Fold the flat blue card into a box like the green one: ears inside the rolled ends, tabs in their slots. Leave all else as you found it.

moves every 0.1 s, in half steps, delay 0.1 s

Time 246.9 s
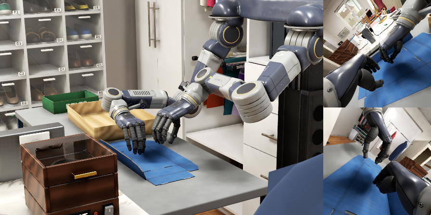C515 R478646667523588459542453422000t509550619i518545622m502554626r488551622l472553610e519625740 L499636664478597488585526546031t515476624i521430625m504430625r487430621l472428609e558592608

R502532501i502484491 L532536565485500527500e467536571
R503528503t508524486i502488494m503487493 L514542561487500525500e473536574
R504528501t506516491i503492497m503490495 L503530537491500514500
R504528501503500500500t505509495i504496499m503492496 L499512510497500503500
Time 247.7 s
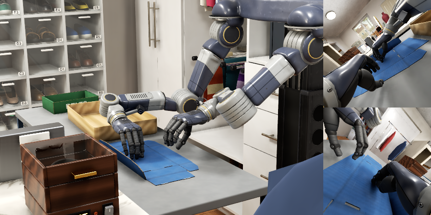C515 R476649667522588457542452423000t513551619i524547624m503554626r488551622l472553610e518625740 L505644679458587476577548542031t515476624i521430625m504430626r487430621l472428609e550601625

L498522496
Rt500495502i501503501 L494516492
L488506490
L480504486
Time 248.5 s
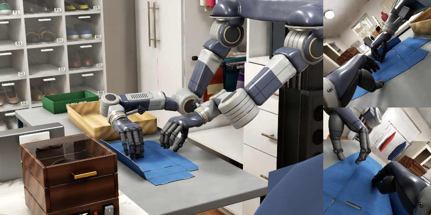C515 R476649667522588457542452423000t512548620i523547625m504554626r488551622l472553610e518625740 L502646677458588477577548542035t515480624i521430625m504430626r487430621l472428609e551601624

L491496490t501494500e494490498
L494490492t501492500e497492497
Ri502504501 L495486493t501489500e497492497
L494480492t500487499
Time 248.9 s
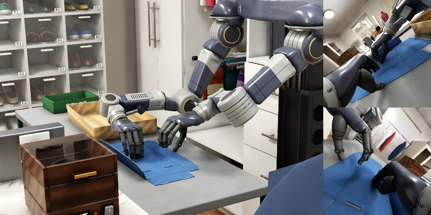C515 R476649667522588457542452423000t512547620i523547625m504554626r488551622l472553610e518625740 L500645677459588477578547542040t515485625i521430625m504430626r487430621l472428609e551599623

L489478491t500485498
Ri501503501 L486476488t500483498
Rt501503499i500499500m500495498 L483474486t500481497
Rt503519491i498491496m501491495 L477476484t501479497
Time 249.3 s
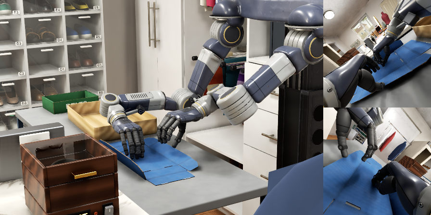C515 R476649667522588457542452423000t512546620i524547624m504553626r488551622l472553610e518625739 L500640676459588477578547542041t515486625i521430625m504430626r487430621l472428609e550598622

Rt506531482i497483491m501487493 L478480482t501478496
Rt506531481m501486493 L505486488501498498500t501477496
Rt506528482i496484491 L534498494504498493500t501480496e505502491
Ri500481490m503486493 L551524498506500487500t500504501e515512489
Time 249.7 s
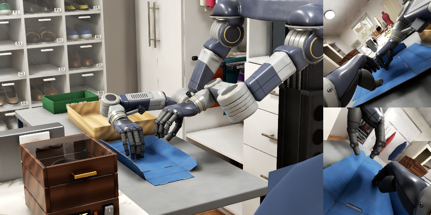C515 R477649666523588458542452423000t512553618i520547624m502554626r488551622l472553610e518625739 L498636674460589478578546543023t515468623i521430625m504430626r487430621l472428609e550596620

L549546491506500487500t500512502e525520482
Ri500480489 L531536494505502491500t499512502
Rt507522486i500482491m504487494 L510512498503500497500t500507501
Rt505515491i501486494m504489495 Lt500503501
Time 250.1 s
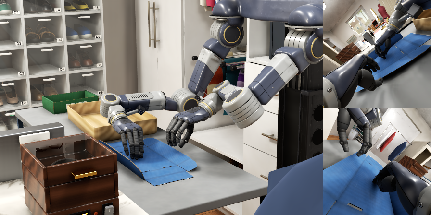C515 R477649666522588457542452423000t511555617i520547624m501554626r488550622l472553610e518625739 L508643674467593482582538544028t515473624i521430625m504430626r487430621l472428609e554599617

Rt504508495i502491496m503491496
Rt502500499i504495498m503493497 L499502494
Rt501492502i504499500m502495498 L499514476502502494500
Rt498489503i499502501m501497499 L499524460505502491500
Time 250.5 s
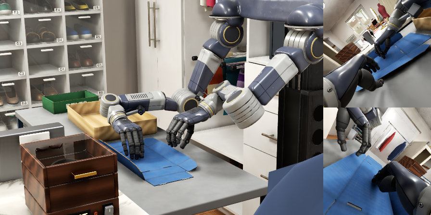C515 R476649666522587456542451423000t514555617i525548625m503554626r488551622l472553610e518625739 L508643673467593482581537545031t515476625i521430625m504430626r487430621l472428609e554599617

L495516456505500491500
L486502460505500491500
L476492470e509478474
Rt499494502 L470486477501500498500e500478484
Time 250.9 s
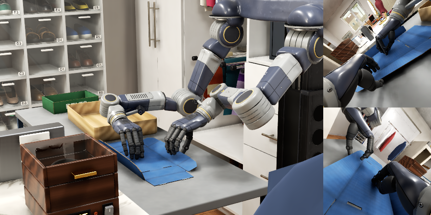C515 R476650666522588457542452423000t513550618i524549625m503555626r488551622l472553610e518625740 L507646665474595486584530545032t515477625i521430625m504430626r487430621l472428609e561597609

L468478482503500497500e499480489
L467474483504500495500t500496499e499478489
Rt501504499i499498499m501494498 L463478479505500491500
Rt504519491i498489495m501489495 L460486477506500489500t500494499
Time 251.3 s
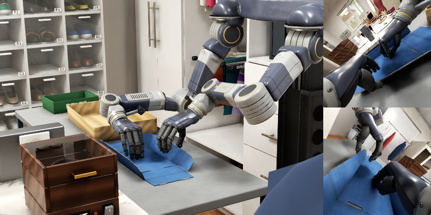C515 R476650666522588457542452423000t512546619i524549625m503555626r488551622l472553610e518625740 L500642661477596488585526545035t515480625i521430625m504430626r487430621l472428609e561592605

Rt506531482i497481491m501485493 L460498477505500491500t500492499
Rt506531481i495481490 L463506479504498493500t500491499
Rt505522486i495483491 L470512483502498494500
Rt507516490i499481489m504488494 L475514487503500497500t500490498
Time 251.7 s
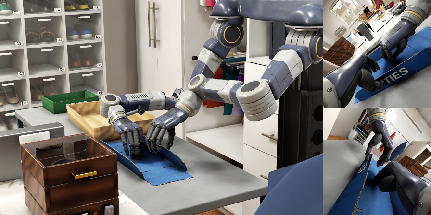C515 R477649666522588457542452423000t511561613i520547624m501552625r488551622l472553610e518625739 L493641656484598491587518547035t515480625i521430625m504430626r487430621l472428609e561590604

Rt508516490 L484512492501500498500e498496499
Ri500480489 L493504496t500491498
Rt505513492i499482490m501488494 L502490501
Rt503506497i500486492m500491495 L509474505
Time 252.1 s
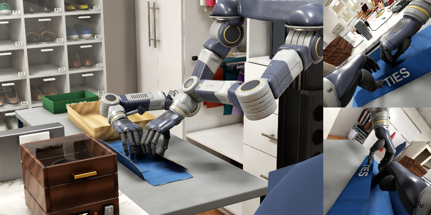C515 R476649666522587457542452423000t514563614i521547624m504553625r488551622l472553610e518624739 L490643655487599493587515547033t515478624i521430625m504430626r487430621l472428609e560589604

Rt501499502i501491494m500493496 L516454508
Rt501492506i503495497m501496498 L515444507500502500500t500498500i500499501m500499500r500499500l500499500e495474491
Rt500484510i503500499m501498499 L495460493501514506500t500500501i500499500
Rt498481510i499503500 L475478477500526513500t500506501i500498500m500498499r500498500l500498500
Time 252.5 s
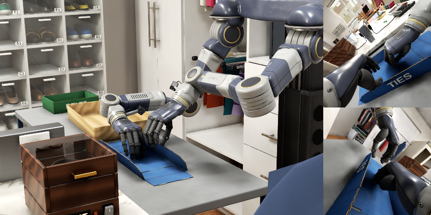C515 R476649665522587457542451423000t515562615i525547623m503552625r488551622l472553610e518625739 L492634656486599493587516546026t515470623i521430625m504430626r487429621l472428609e560586603

Rm500499500 L467488470500532516500t500507501
Rt498486505 L467490468503534515500t500507501i500498500m500498500r500498500l500498500
Rt497487504i500502501 L466490466503534515500e553484464
L466488466502532517500t500503500i500498500m500498500r500498500l500498500e547480469
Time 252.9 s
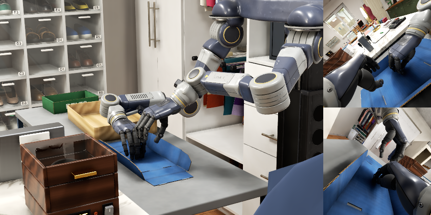C515 R476650666522588457542452423000t514556621i524549623m503554625r488551622l472553610e518625739 L485630650475597498593525526034t515477624i521428625m504428625r487427621l472426609e570583594

L466490469502532517500t500502500
Ri501502501 L467492468503532515500t500503500i500498500m500498500r500498500l500498500
Rt497487504 L473492464503532515500
L479496462502532517500t500502500i500498500m500498500r500498500l500498500
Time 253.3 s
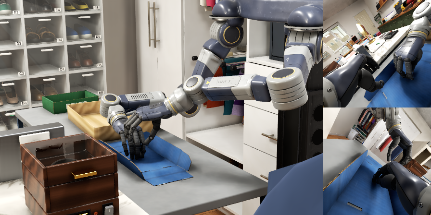C515 R476650666522588457542452423000t514556621i524549623m502554625r488551622l472553610e518625740 L477628643464593506593536503039t515480625i521426625m504426625r487425621l472423609e579578589

Ri501502501 L485498459503532518500i500499500
Rt496487503 L486500457504532517500t501502500i500498500m500498500r500498500l500498500
Ri502502501 L486500457503532515500
L485500459502534517500t500502500i500498500m500498500r501498500l500498500
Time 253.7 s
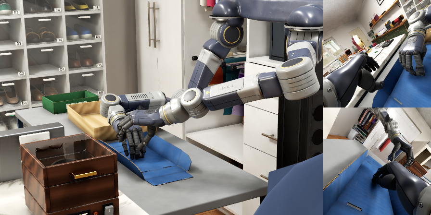C515 R476650666522588457542452423000t514556621i524549623m503554625r488551622l472553610e518625740 L473627634455588518586548481043t515482625i521424625m504424625r487423621l472421609e583570585

Rt496489503i502502501 L482502462502534517500
Rm501497500 L481504463503532515500t500502500i500498500m500498500r500498500l500498500
L481504463503532515500
L484504466501530514500
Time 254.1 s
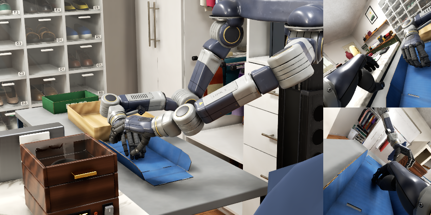C515 R476650666522588457542452423000t514555620i525548623m503553625r488551622l472553610e518625739 L469627625451582530572558462047t515484625i521422625m504422625r488421621l473419609e578564587

Rt495490503m500498500 L491502480501520508500
L498502496
hold
hold
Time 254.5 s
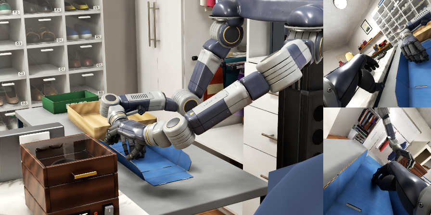C515 R476650666522588457542452423000t514554620i525548623m503553625r488551622l472553610e518625740 L467628620451578539561563452049t515485625i521421625m504421625r487420621l473419609e572567590

L494534501
L495566503500502500500
L519568518500512500500
L547546531500522500500
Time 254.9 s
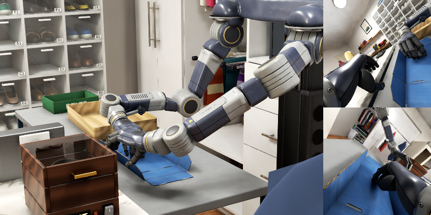C515 R476650666522588457542452423000t514554620i525548623m503553625r488551622l472553610e518625739 L467635621451578539561563452049t515485625i521421625m504421625r487420621l473418609e570573591

L556514539500530500500
L547486544500534500500t500502500i500499500m500499500r500499500l500499500
Rt495490503 L527480551500536500500
L511484559504536501500t500503500i500498500m500498500r500498500l500498500
